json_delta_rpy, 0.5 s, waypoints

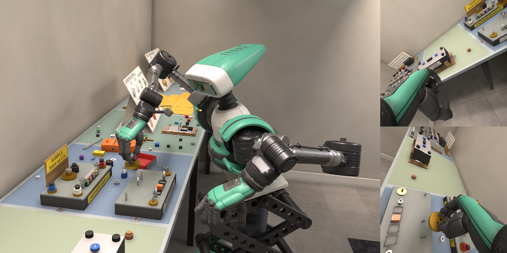R 468 106 134, 0 0 -100, 77 64 0, 5, tips 15 33 124, 23 57 126, 6 50 123, -10 43 56, -22 41 51. L 284 580 167, 1 0 -100, -99 16 -1, 23, tips 16 -20 107, 17 -73 108, 6 -43 74, -10 -40 66, -22 -39 60. Base. Camera 509 1290 663, -19 -93 -33, -98 18 5

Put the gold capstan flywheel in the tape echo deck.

{"right": {"position": {"x": -21.3, "y": 20.3, "z": -18.2}, "rotation": {"roll": 0.1, "pitch": 0.5, "yaw": 0.5}, "grip": 0.00, "thumb": {"thumb_x": 3.8, "thumb_y": 19.1, "thumb_z": -6.8}, "index": {"index_x": -3.2, "index_y": -17.3, "index_z": -7.3}, "middle": {"middle_x": 0.0, "middle_y": -1.0, "middle_z": 0.0}, "ring": {"ring_x": -0.3, "ring_y": -0.6, "ring_z": 0.3}, "little": {"little_x": 0.5, "little_y": 0.0, "little_z": 0.8}}, "left": {"position": {"x": -0.1, "y": -0.3, "z": 0.1}, "thumb": {"thumb_x": -0.5, "thumb_y": -0.1, "thumb_z": 0.0}, "index": {"index_x": -0.1, "index_y": -0.2, "index_z": 0.2}, "middle": {"middle_x": 0.0, "middle_y": -0.2, "middle_z": -0.2}, "ring": {"ring_x": 0.0, "ring_y": 0.1, "ring_z": 0.0}, "little": {"little_x": 0.3, "little_y": 0.0, "little_z": 0.0}}}
